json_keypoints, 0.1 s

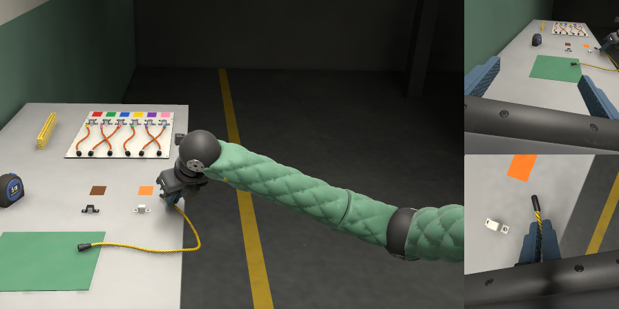R 895 -261 23, 56 -13 -82, -21 -98 1, 5. L 711 319 193, 80 -59 -11, -60 -77 -19, 110. Camera 83 475 629, 59 -70 -41, -75 -66 3
{"right": {"points": [828.4, -246.0, 121.9, 898.0, -249.0, 23.4, 892.7, -273.3, 23.6]}, "left": {"points": [614.9, 390.3, 207.1, 671.5, 268.9, 180.9, 749.8, 369.6, 205.8]}}

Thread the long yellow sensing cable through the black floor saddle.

{"right": {"points": [820.6, -197.8, 130.2, 888.1, -208.1, 31.0, 882.2, -227.5, 31.0]}, "left": {"points": [614.7, 390.3, 207.3, 671.2, 268.8, 181.1, 749.6, 369.5, 206.0]}}
